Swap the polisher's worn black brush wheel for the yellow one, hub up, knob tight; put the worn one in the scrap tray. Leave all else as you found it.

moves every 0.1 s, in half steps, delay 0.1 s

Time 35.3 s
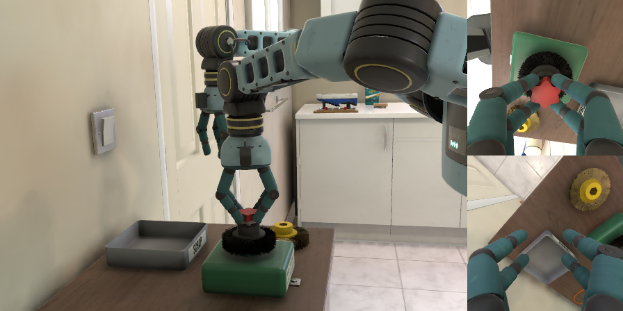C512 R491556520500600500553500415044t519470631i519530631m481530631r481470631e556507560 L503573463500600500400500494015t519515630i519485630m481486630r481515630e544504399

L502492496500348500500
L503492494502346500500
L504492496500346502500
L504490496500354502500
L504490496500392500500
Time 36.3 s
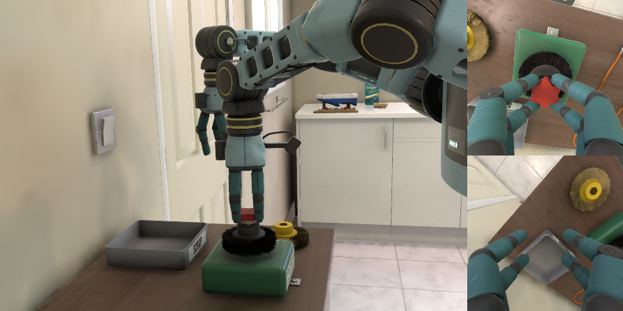C512 R490556520500600500553500415044t519470631i519530631m481530631r481470631e556507560 L503572463500600500497500400015t519515630i519484630m481486630r481515630e548497403

L504492496500504502500t499494498i501513495m501510496r501489496
L504494496500510502500t500498500i500504499m500503499r500496499
L504496496500524502500t500501500i500499500m500499500r500501500
L504498496500542500500t500503500i500497500m500497500r500503500
L504498496500576500500t500505500i500496500m500496500r500505500
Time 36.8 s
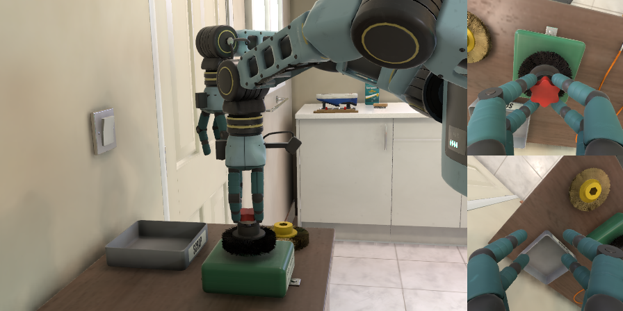C512 R491556520500600500553500415044t519470631i519530631m481530631r481470631e556507560 L502572463500600500491500400019t520516630i519481631m481484631r481517630e548497403

L504500496500608500500t499511500i500492499m500489500r500510500
L504500498500634500500t499511500i500491499m500488500r500509500
L506500497500646500500t499506501i500494500m500488500
L504498498498652500500i500498500m500495500
L502498498498652500500m500501500
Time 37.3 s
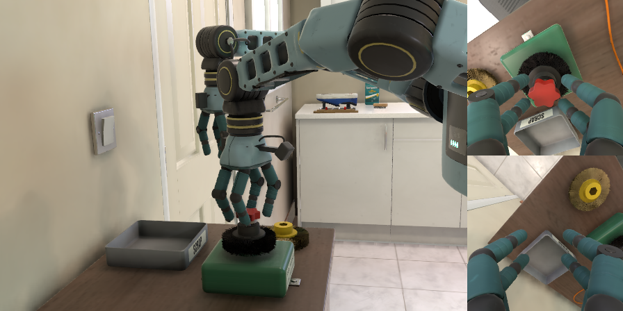C512 R491556519499600500553500416044t519470631i519530631m481530631r481470631e556507560 L503572462500600500426500433039t518528631i519472631m481471631r481526630e546501400

L502500498498652500500t500499500r500500501e492522497
L502500498500652500500
L504500498500654500500
L504498498500654500500
L504498498500654500500
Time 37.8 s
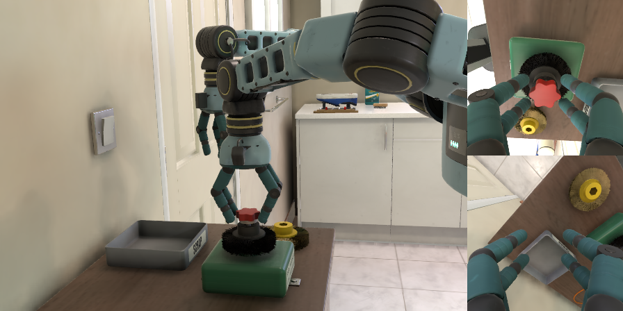C512 R491556520500600500553500415044t519470631i519530631m481530631r481470631e556507560 L503572462500600500407500536038t518527631i519472631m481473631r481527631e544506398

L504498498500654500500
L502500498500654500500
L502500498500654500500
L502500498500652500500
L504498498500652500500e496514498
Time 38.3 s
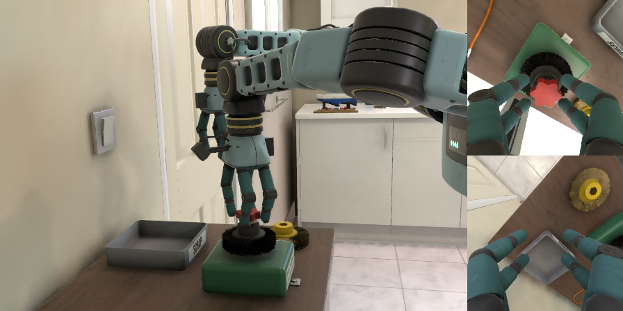C512 R491556520499600500553500415044t519470631i519530631m481530631r481470631e556507560 L503572462500600500471500596038t518527631i519472631m481473631r481527631e542509397

L504498498500652500500
L504498498500654500500
L502500498500654500500
L502498498500654500500
L502500498500654500500
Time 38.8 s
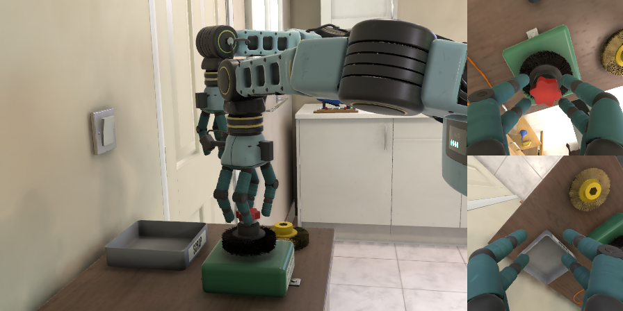C512 R491556520499600500553500415044t519470631i519530631m481530631r481470631e556507560 L503572462500600499566500575038t518527631i519472631m481473631r481527631e542512396

L504498498500654500500
L504500498500654500500
L504498498500652500500
L502498498500652500500
L502498498500646500500
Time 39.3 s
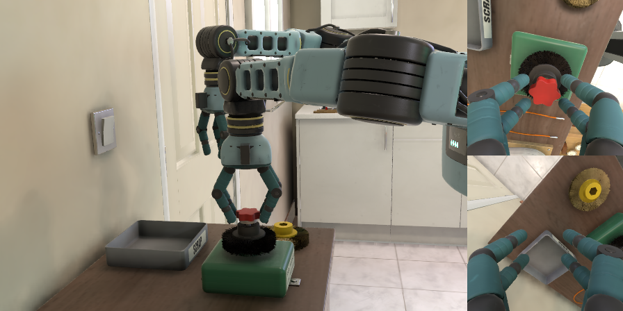C512 R491556520500600500553500415044t519470631i519530631m481530631r481470631e556507560 L503572462500600500599500485038t518527631i519472631m481473631r481527631e541515396

L502500498500608500500
L504500498500566500500
hold
hold
hold
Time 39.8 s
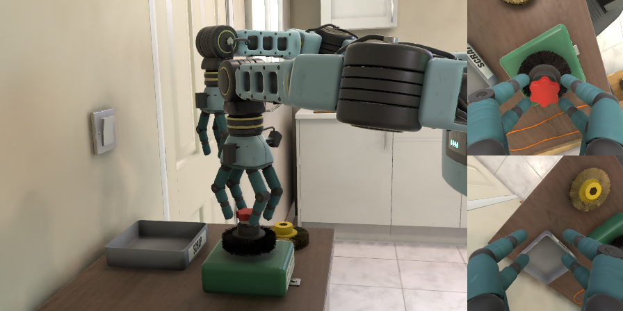C512 R491556520500600500553500415044t519470631i519530631m481530631r481470631e556507560 L503572462500600500574500433038t518527631i519472631m481473631r481527631e541517395

hold
L502498498500496500500t500494500i500505500m500505500r500493500
L502498498500490500500t500488500i500511500m500511500r500487500
L502500498500476500500t500488500i500511500m500511500e501492508
L502500498500458500500t500494499i500510500m500510500r500494499
L502500498500424500500t500500499i500498500m500505500r500496499
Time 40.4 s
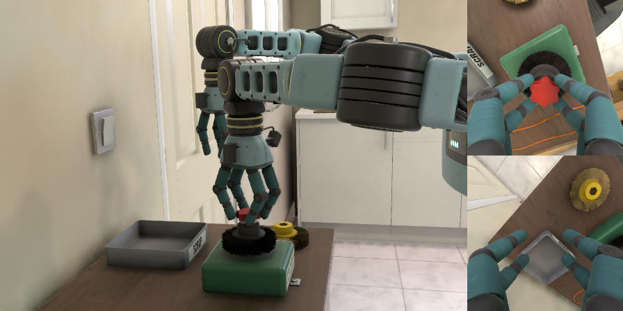C512 R491556520500600500553500415044t519470631i519530631m481530631r481470631e556507560 L503572462500600500577500436022t518518631i519479631m481481631r481517632e541517395

L502500498500392500500t500496499i500504499m500503499r500494498
L502498498500366500500t500491497i500511496m500509496r500487495
L502498498500354502500t500487495i500518493m500515493r500481492
L502498498500348502500t500487495i500519492m500516493r500481492
L502496496500348502500i500517493
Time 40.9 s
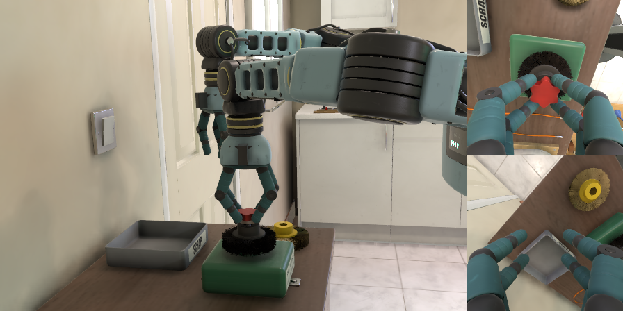C512 R491556520499600500553500415044t519470631i519530631m481530631r481470631e556507560 L503573463500600500600500507016t519515630i519483630m481485630r481514631e541514396

L502496496502346502500i500516494
L502496496502346502500t499490496
L502496496502346502500e503484506
L502496496500346500500
L502496496500346500500
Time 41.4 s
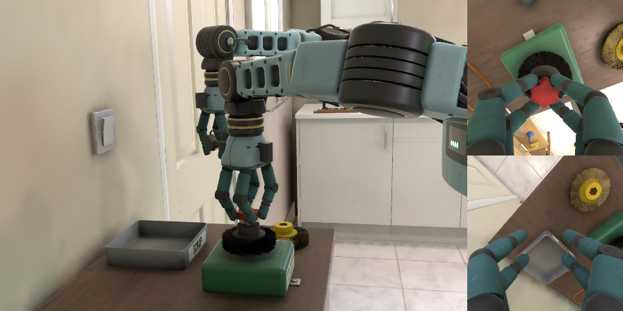C512 R491556520500600500553500415044t519470631i519530631m481530631r481470631e556507560 L503572463500600500548500588015t519514630i519483630m481485630r481514630e542512396

L502496496500346500500
L502496496500346502500
L502496496500346502500e507478509
L502496496500346500500
L501496494500346500500
